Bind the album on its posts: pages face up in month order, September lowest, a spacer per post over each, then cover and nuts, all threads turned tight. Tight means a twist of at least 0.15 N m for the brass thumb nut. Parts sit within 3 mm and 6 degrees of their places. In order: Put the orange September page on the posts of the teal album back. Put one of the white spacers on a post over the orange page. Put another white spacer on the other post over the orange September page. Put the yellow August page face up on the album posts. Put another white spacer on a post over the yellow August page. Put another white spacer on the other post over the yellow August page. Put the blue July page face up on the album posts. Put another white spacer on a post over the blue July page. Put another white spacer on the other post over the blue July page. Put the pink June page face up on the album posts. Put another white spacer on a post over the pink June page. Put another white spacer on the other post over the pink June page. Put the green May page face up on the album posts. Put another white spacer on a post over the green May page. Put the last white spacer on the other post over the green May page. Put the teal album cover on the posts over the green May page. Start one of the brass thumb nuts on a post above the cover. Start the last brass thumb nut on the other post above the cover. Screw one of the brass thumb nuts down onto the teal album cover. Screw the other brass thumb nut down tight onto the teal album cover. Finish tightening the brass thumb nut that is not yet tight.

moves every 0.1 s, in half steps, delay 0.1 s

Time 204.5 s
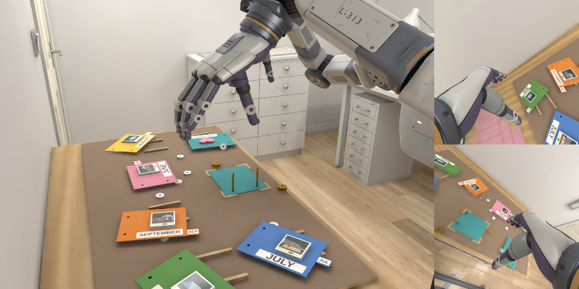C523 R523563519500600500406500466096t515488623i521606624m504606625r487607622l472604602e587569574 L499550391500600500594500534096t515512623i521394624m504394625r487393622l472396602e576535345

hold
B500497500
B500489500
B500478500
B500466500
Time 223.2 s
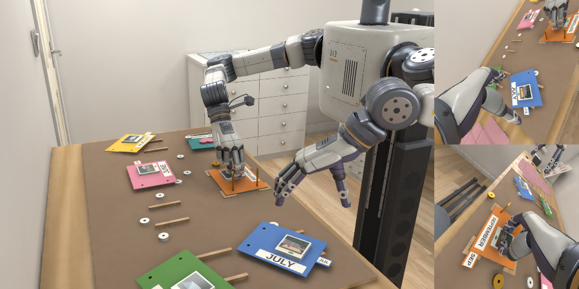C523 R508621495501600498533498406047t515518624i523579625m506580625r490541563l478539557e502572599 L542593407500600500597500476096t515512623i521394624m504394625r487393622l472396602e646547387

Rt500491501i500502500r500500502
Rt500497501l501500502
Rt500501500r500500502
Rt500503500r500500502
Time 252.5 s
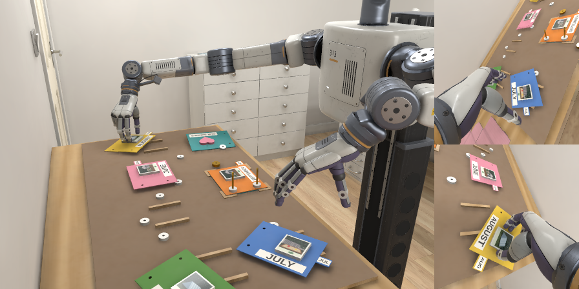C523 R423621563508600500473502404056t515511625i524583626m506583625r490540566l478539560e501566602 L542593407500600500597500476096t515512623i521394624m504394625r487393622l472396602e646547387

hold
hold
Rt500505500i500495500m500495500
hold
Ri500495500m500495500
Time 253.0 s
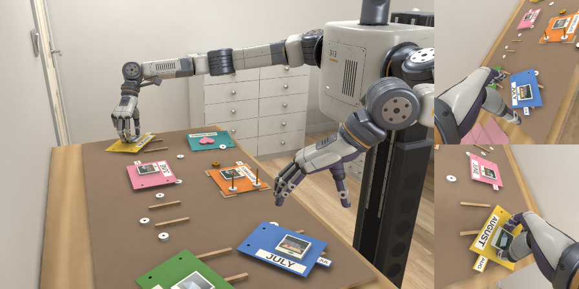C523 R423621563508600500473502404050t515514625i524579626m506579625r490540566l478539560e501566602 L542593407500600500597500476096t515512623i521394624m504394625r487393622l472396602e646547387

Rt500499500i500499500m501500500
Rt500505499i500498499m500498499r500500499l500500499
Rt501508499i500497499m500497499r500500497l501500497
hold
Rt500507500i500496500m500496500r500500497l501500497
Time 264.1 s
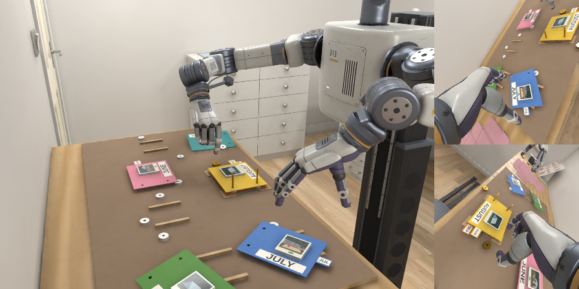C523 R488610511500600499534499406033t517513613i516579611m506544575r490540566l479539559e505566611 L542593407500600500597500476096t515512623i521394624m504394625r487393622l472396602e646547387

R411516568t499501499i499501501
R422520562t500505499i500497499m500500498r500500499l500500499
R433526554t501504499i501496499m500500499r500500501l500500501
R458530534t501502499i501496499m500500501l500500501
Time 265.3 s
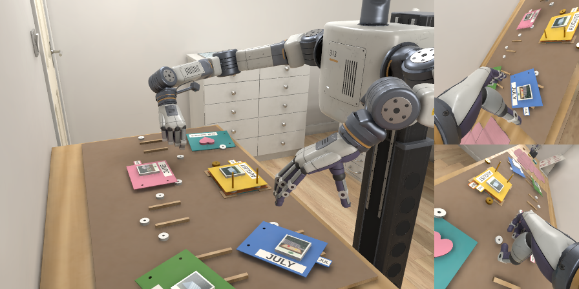C523 R467619528500600500534500406019t517523606i517570608m506544574r490540566l478539560e507569613 L542593407500600500597500476096t515512623i521394624m504394625r487393622l472396602e646547387

hold
R500520500
R500538500
R502544499
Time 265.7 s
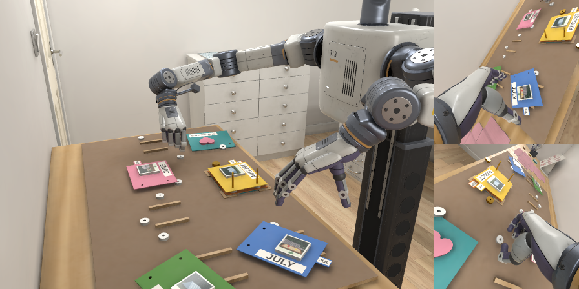C523 R467623528500600500534500406019t517523606i517570608m506544574r490540566l478539560e507570612 L542593407500600500597500476096t515512623i521394624m504394625r487393622l472396602e646547387

R500540500e500506497
R500530500e500504497
R500520500
hold
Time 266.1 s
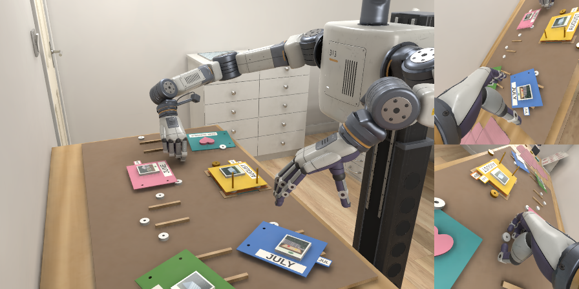C523 R467629528500600500534500406019t517523606i517570607m506544574r490540566l478539560e507572612 L542593407500600500597500476096t515512623i521394624m504394625r487393622l472396602e646547387

hold
Rt501505500i500496501
hold
hold
Rt500502500i500495500
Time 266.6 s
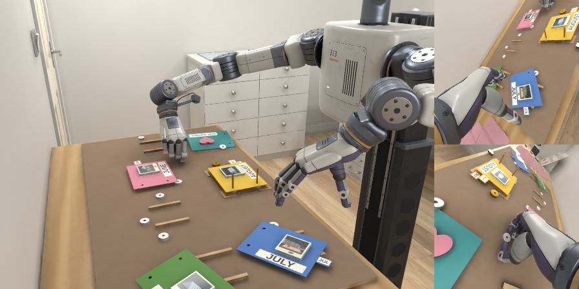C523 R467629528500600499534499406013t517527606i517568608m506544574r490540566l478539560e507572611 L542593407500600500597500476096t515512623i521394624m504394625r487393622l472396602e646547387

Rt500502500
Ri500495500
Rt500502500i500495500
Rt500503500
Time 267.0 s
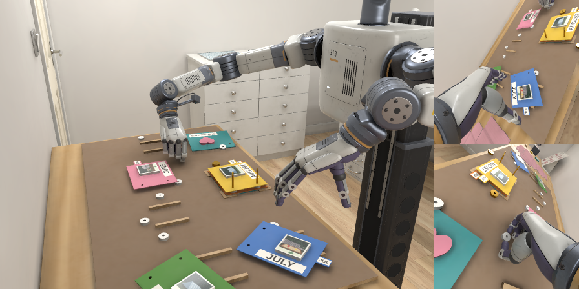C523 R467629528500600499534500406010t517529606i518565607m506543574r490540566l478539560e507572611 L542593407500600500597500476096t515512623i521394624m504394625r487393622l472396602e646547387

Rt500502500i500498500
Rt500500499
Rt501502498i501496498m500500497r500500497l501500497
R500506503t501503498i501495498
Rt501505498i501494498m500500497r500500497
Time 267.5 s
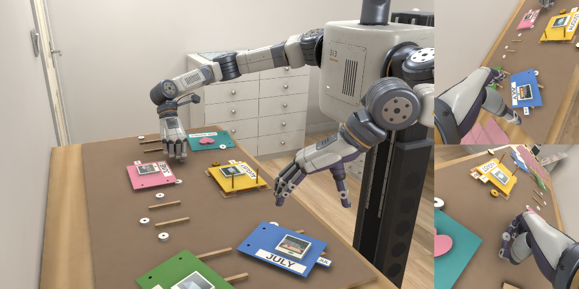C523 R467629528500600500534500406008t518531605i518563607m506544571r490540563l479539557e507572611 L542593407500600500597500476096t515512623i521394624m504394625r487393622l472396602e646547387

Rt500504499m500500497r500500497l501500497
Rm500500497r500500497
Rm500500497r500500497
Rm500500497r500500497l500500498
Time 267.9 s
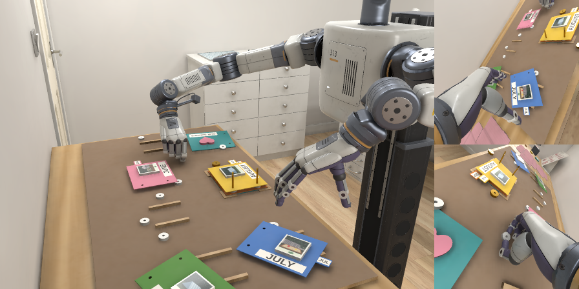C523 R467629528500600500534500406007t518531606i518563607m506544568r490540560l479539554e507572611 L542593407500600500597500476096t515512623i521394624m504394625r487393622l472396602e646547387

R500502503i501495499m500500497l500500498
R500492503m500500497r500501498l500501498
R501478502t500503499m500500497
R511462491t500501499i500497499m500501499
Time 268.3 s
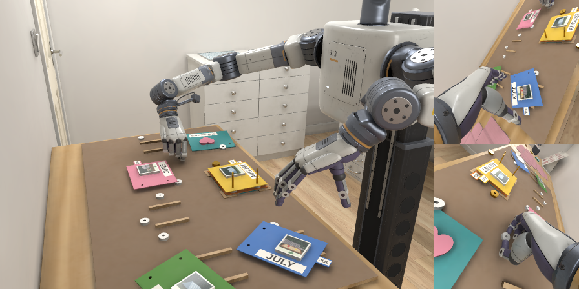C523 R467626528500600500534500406007t518531606i518563608m506544564r491540558l479540552e507571612 L542593407500600500597500476096t515512623i521394624m504394625r487393622l472396602e646547387

R525456477i500498499m500501501r499502500l500501500
R547458457m500500503r499501501l500500501
R566464442r500501502l500500502
R574472433500498500500m500500502r500500502e488490482
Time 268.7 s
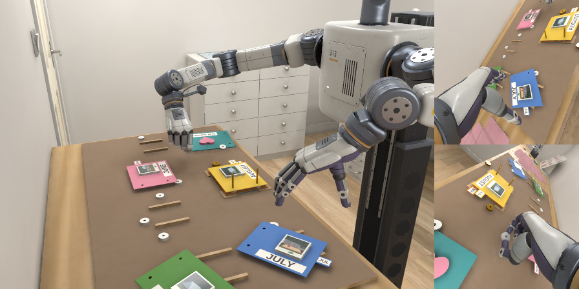C523 R478618518500600500534500406007t518531606i518563608m506544567r490542559l479540554e506569612 L542593407500600500597500476096t515512623i521394624m504394625r487393622l472396602e646547387

R577476430e486490476
R577480430e485494471
R579480429
R579480429
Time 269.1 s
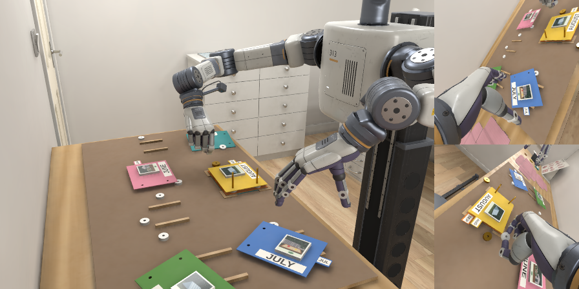C523 R493614505500600500535500406008t518531606i518563608m506544567r490542560l479540554e503567605 L542593407500600500597500476096t515512623i521394624m504394625r487393622l472396602e646548387

R577478430
R579478429
R579480432
R577482433e483490434
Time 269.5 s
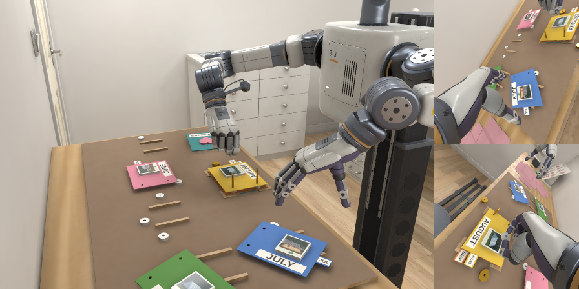C523 R509609491500600500535500406008t518531606i518563608m506544567r490542560l479540554e499567594 L542593407500600500597500476096t515512623i521394624m504394625r487393622l472396602e646548387

R572486437e486492434
R557498449e491496443
R542510463e496506460
R521518481
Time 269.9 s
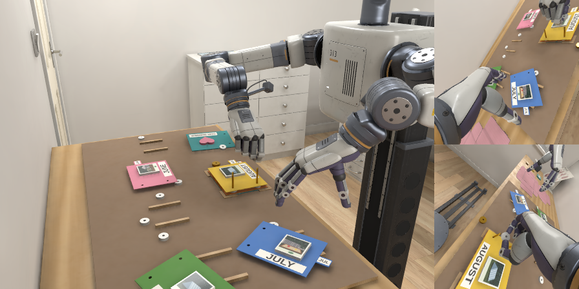C523 R522609480500600500535500406008t518531606i518563608m506544567r490542560l479540554e497566582 L542593407500600500597500476096t515512623i521394624m504394625r487393622l472396602e646547387

R508524494
R500518500
R498506501
hold
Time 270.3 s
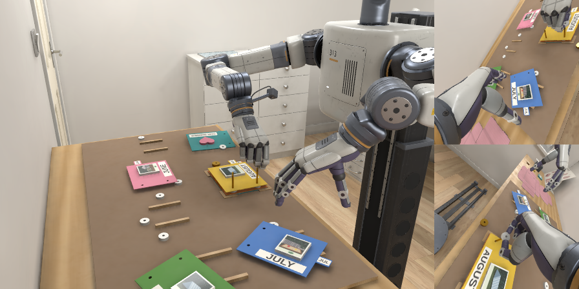C523 R523612479500600500535500406008t518531606i518563608m506544567r490542560l479540554e497568581 L542593407500600500597500476096t515512623i521394624m504394625r487393622l472396602e646547387

Rt499500500i501497499m500500501
R500500500
hold
hold
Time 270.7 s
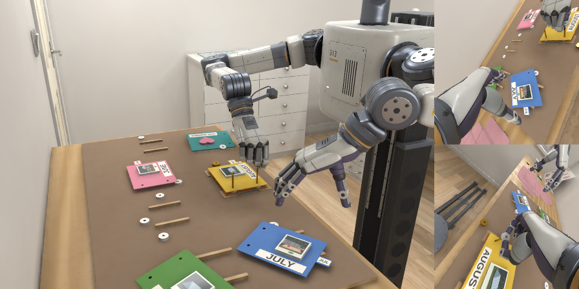C523 R522612479500600500535500406008t517530606i518563608m506544568r490542560l479540554e497568581 L542593407500600500597500476096t515512623i521394624m504394625r487393622l472396602e646547387

R500506500
R500512500
R500514500
R499514498
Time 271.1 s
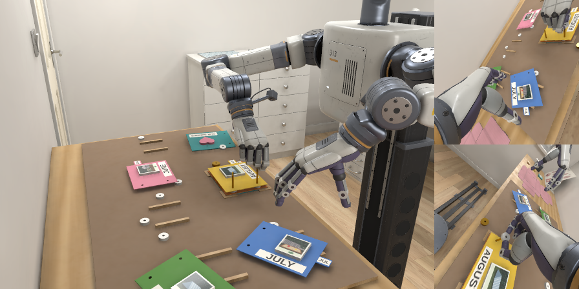C523 R522614479500600500535500406008t517530607i518563608m506544568r490542560l479540554e497569581 L542593407500600500597500476096t515512623i521394624m504394625r487393622l472396602e646547387

R500522500
R500530500
R498538501
R500540500
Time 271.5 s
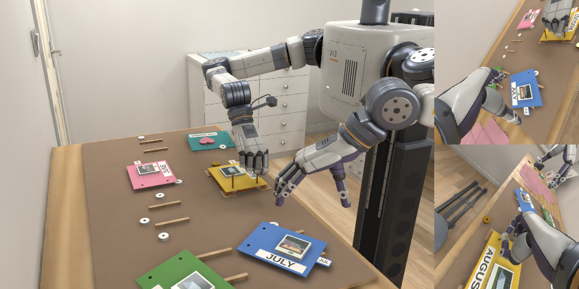C523 R522621479500600500535500406008t517530607i518563608m506544568r490542560l479540554e498572581 L542593407500600500597500476096t515512623i521394624m504394625r487393622l472396602e646547387

R500534500
R500524500
R500514500
hold
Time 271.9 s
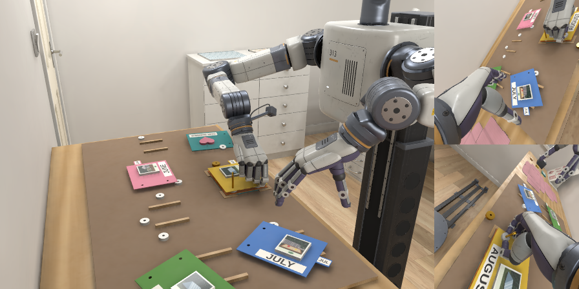C523 R522625479500600500535500406008t517530606i518563608m506544568r490542560l479540554e499575581 L542593407500600500597500476096t515512623i521394624m504394625r487393622l472396602e646547387

hold
Ri500498499
Ri500499500
Rt500499500i500501500
Rt500496500i500503500
Rt500494502i500505500
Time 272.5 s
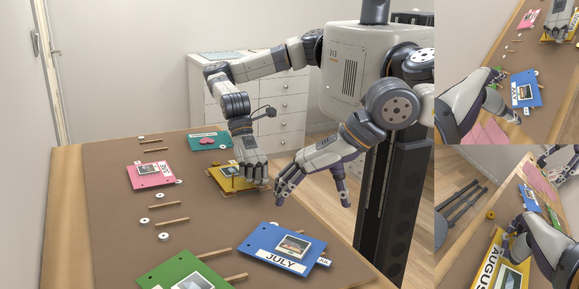C523 R522625479500600500535500406010t517529606i518564608m506544568r490542560l479540554e499575581 L542593407500600500597500476096t515512623i521394624m504394625r487393622l472396602e646547387

Rt500496500
hold
hold
Rm500500502r500500502l500500501
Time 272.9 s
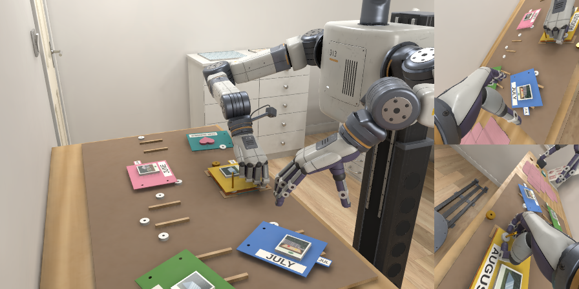C523 R522625479500600500535500406016t517525606i518568608m506544569r490541561l478540555e499575581 L542593407500600500597500476096t515512623i521394624m504394625r487393622l472396602e646547387

Ri499500500m500499503l500500502
hold
Rr500499502
Rm500500502r500500502l500500502
R500496500t500498500i500503500m500500502r500500502
R497474500500502500500m500500502r500500502
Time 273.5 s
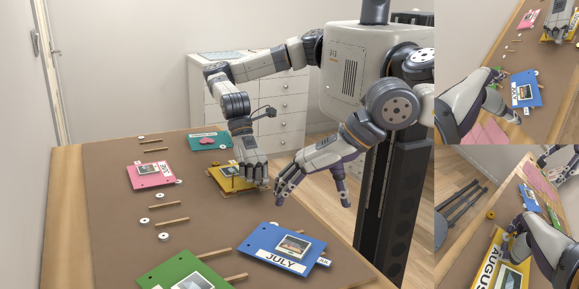C523 R522625479500600500535500406016t517525606i517569608m506543572r490541564l478540557e499575581 L542593407500600500597500476096t515512623i521394624m504394625r487393622l472396602e646547387

R489450499500504500500m500500502
R469436494500510500500l501499501
R447438491500516500500r500499501e490462500
R419458485500526500500e492466499
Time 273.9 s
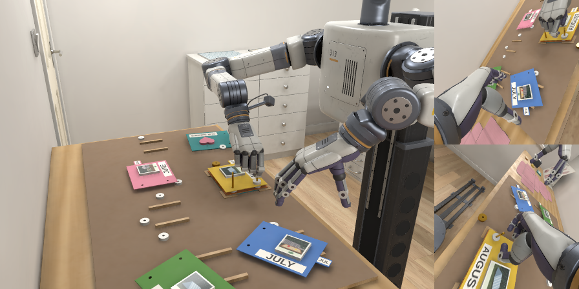C523 R516613478500600500528500404019t517523606i517571608m506543574r490541565l479540559e497569581 L542593407500600500597500476096t515512623i521394624m504394625r487393622l472396602e646547387

R399482483500532500500l500499501
R393500481500534500500
R390504481500534500500
R390506481500536500500
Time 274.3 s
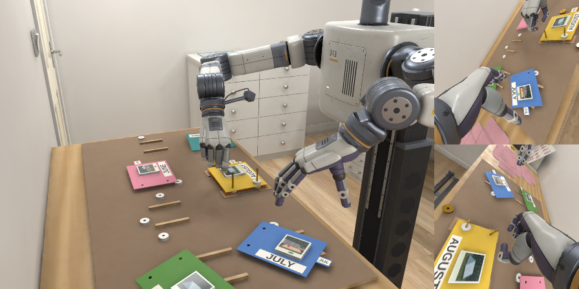C523 R494611474500600500504500400019t517523606i517571608m506543574r490540566l478539559e497567579 L542593407500600500597500476096t515512623i521394624m504394625r487393622l472396602e646547387

R390508481500536500500e497492474
R390508481500536503500
R395508481500534503500
R404514482500530503500
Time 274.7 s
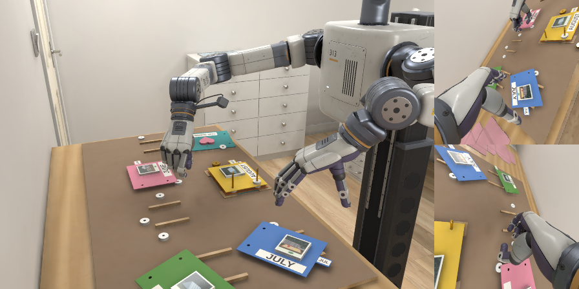C523 R471613470500600500478500402019t517523606i517571608m506543574r490540566l478539559e496566573 L542593407500600500597500476096t515512623i521394624m504394625r487393622l472396602e646547387

R419520485500526500500
R450526492500516500500
R476528496500508503500
R493518498
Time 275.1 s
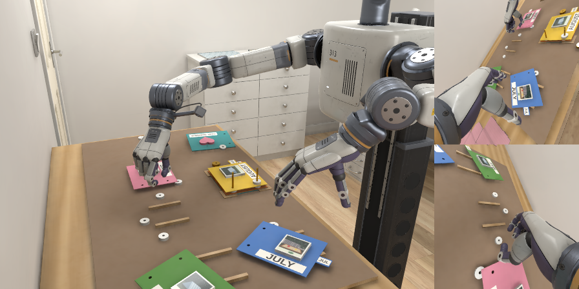C523 R459618468500600500466500406019t517523606i517571608m506543574r490540566l478539559e497568567 L542593407500600500597500476096t515512623i521394624m504394625r487393622l472396602e646547387

hold
hold
R502502499500500500500
hold
hold
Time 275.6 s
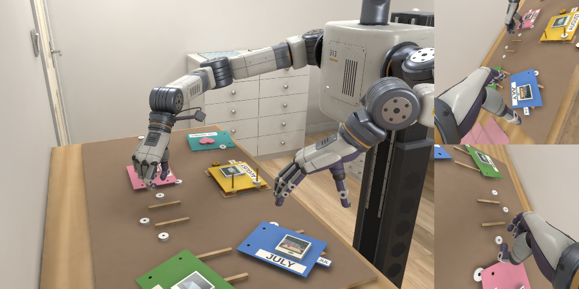C523 R459619468500600500466500406019t517523606i517571608m506543574r490540566l478539559e497568567 L542593407500600500597500476096t515512623i521394624m504394625r487393622l472396602e646547387

hold
R501518502
R501538502
R500546500e503516495
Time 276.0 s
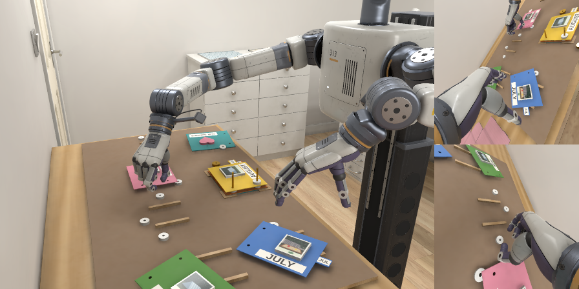C523 R459623468500600500466500406019t517523606i517571608m506543574r490540566l478539559e498570567 L542593407500600500597500476096t515512623i521394624m504394625r487393622l472396602e646547387

R499538498
R500528500
R501520502
R500510500
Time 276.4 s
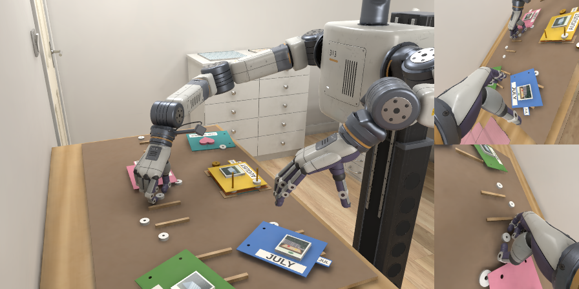C523 R459629468500600500466500406019t517523606i517571607m506543574r490540566l478539559e498573566 L542593407500600500597500476096t515512623i521394624m504394625r487393622l472396602e646547387

hold
Rt499500500i499500501
Rt500505500i500496501
hold
Ri500495500
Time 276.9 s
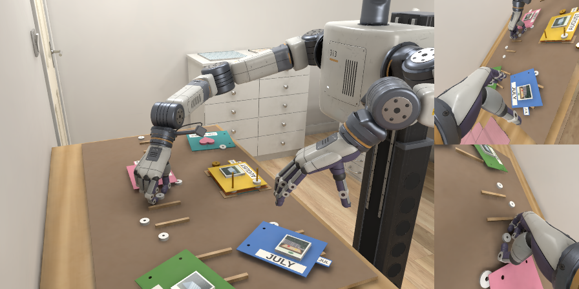C523 R459629467500600499466499406014t517527606i517569608m506543574r490540566l478539559e498573566 L542593407500600500597500476096t515512623i521394624m504394625r487393622l472396602e646547387

Rt500502500i500495500
hold
Rt500502500i500495500
Rt500497500
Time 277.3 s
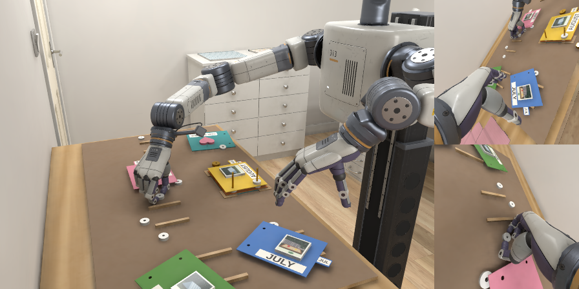C523 R459629468500600500466499406010t517529606i518565607m506543574r490540566l478539559e498573566 L542593407500600500597500476096t515512623i521394624m504394625r487393622l472396602e646547387

Ri501496500
Ri501496500
Ri501496500
Ri500496501
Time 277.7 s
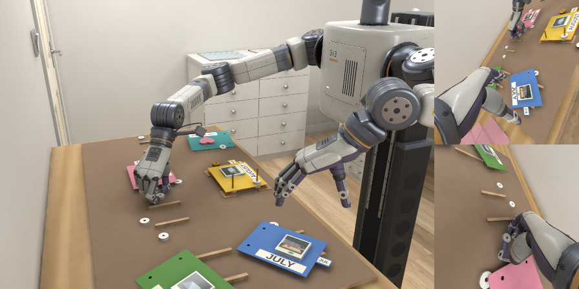C523 R459629467500600500466499406011t517526606i518562607m506543574r490540566l478539559e498573566 L542593407500600500597500476096t515512623i521394624m504394625r487393622l472396602e646547387

Ri500496500
Ri500495500
hold
Ri500500501
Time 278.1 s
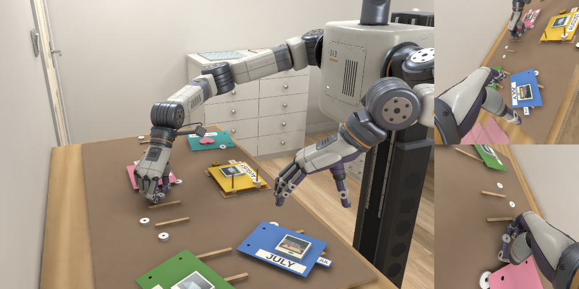C523 R459629467500600499466499406011t517525606i518559608m506543574r490540566l478539559e498573566 L542593407500600500597500476096t515512623i521394624m504394625r487393622l472396602e646547387

Rt500503499i500498499m500500499
Rt501505499i501496498m500500497r500500497l501501498
Rt500506498i501495497
Ri501494498m500500497r500500497l501501497
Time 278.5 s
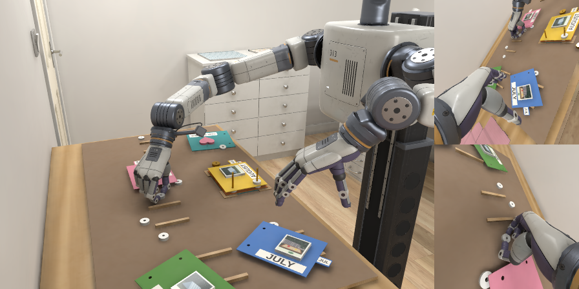C523 R459629468500600500466499406008t518528606i518560607m506543572r490540564l479539558e498573566 L542593407500600500597500476096t515512623i521394624m504394625r487393622l472396602e646547387

Rm500500497r500500497
Rm500500497r500500497l500500498
Rm500500497r500500497l500500498
hold
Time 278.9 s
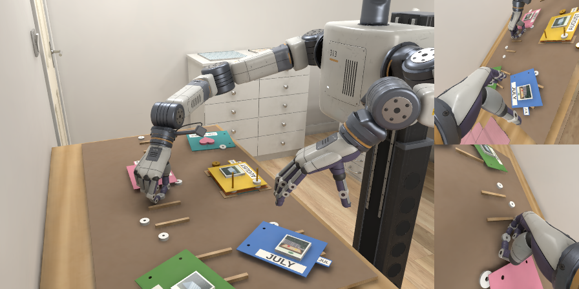C523 R459629468500600500466499406008t518529606i518560608m506543567r490540560l479540555e498573566 L542593407500600500597500476096t515512623i521394624m504394625r487393622l472396602e646547387

R500504503m500500497r500501497l500501498
R500494503t500502499i501494498m500500497l500501498
R501480502m500500497l500501498
R511464501t500501499i501495498m500501498r499501499
R528454503m500501500r499502499
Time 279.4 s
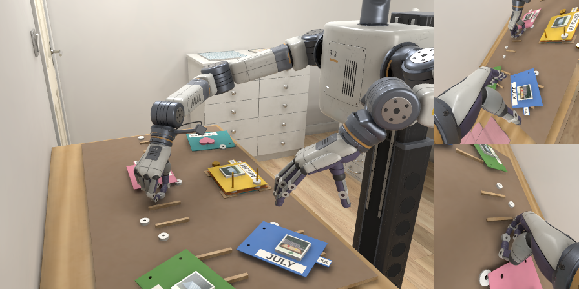C523 R459626468500600500466500406008t518529607i518560608m506543564r490541558l478541552e498571567 L542593407500600500597500476096t515512623i521394624m504394625r487393622l472396602e646547387

R553452506r500501500
R576454508
R591462512e495478535
R597466512e496480534
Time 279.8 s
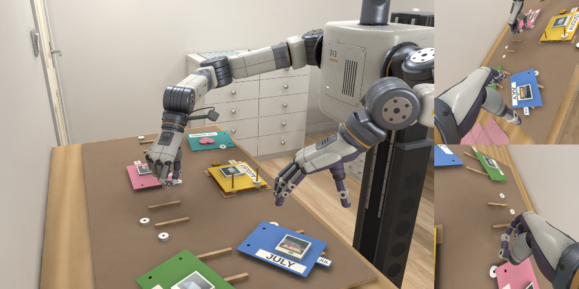C523 R472617469499600500466500406008t518529607i518560608m506544565r490542557l478541552e496567574 L542593407500600500597500476096t515512623i521394624m504394625r487393622l472396602e646547387

R598470511e497486522
R597472509e498490514
R592474509e499492508
R587478510e498490501
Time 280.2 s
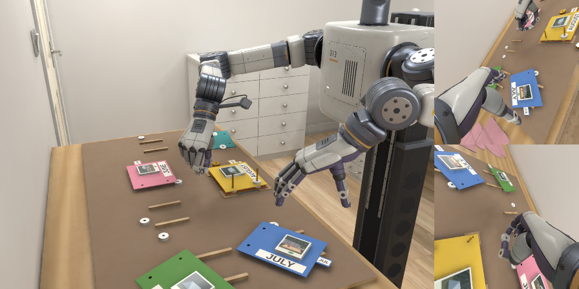C523 R495609472499600500466500406008t518529607i518560608m506544565r490542558l478541552e496564578 L542593407500600500597500476096t515512623i521394624m504394625r487393622l472396602e646547387

R567492508e500500500
R549506504e500506497
R525518503
R508522501
